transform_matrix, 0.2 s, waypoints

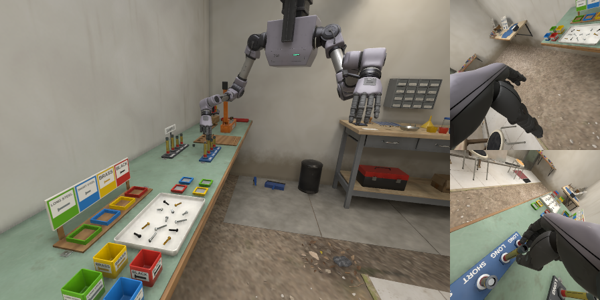R 393 -357 118, 0 -2 -100, 79 62 -1, 24, tips 15 28 124, 22 66 125, 5 67 125, -11 40 66, -27 38 59. L 592 424 353, 0 0 -100, -100 0 0, 96, tips 15 12 123, 26 -105 124, 5 -106 125, -16 -106 122, -40 -102 103. Base. Camera 1463 430 464, -81 -50 -31, -53 85 2
right matrix: -0.617 0.787 -0.003 0.393 0.787 0.617 -0.019 -0.357 -0.014 -0.014 -1.000 0.118; gripper: 0.024; thumb: 0.015 0.028 0.124; index: 0.022 0.066 0.125; middle: 0.005 0.067 0.125; ring: -0.011 0.040 0.066; little: -0.027 0.038 0.059
left matrix: 0.000 -1.000 0.000 0.592 -1.000 0.000 -0.001 0.424 0.001 0.000 -1.000 0.353; gripper: 0.096; thumb: 0.015 0.012 0.123; index: 0.026 -0.105 0.124; middle: 0.005 -0.106 0.125; ring: -0.016 -0.106 0.122; little: -0.040 -0.102 0.103
base: 0.000 0.000 0.000

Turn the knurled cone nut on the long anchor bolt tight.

right matrix: -1.000 -0.009 -0.004 0.394 -0.009 1.000 -0.003 -0.357 0.004 -0.003 -1.000 0.120; gripper: 0.023; index: 0.022 0.067 0.125; middle: 0.005 0.066 0.125; ring: -0.012 0.041 0.065; little: -0.027 0.038 0.058
left matrix: 0.000 -1.000 0.000 0.592 -1.000 0.000 0.000 0.425 0.000 0.000 -1.000 0.353
